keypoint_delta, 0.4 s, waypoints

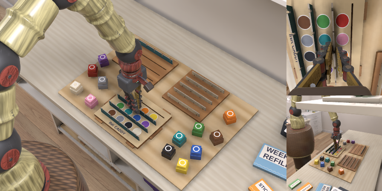R -112 1235 973, 0 100 0, 69 0 72, 10. Base. Camera 2109, -5 77 63, 100 7 0

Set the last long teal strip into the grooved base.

R507453531500500501500500501 B500500501
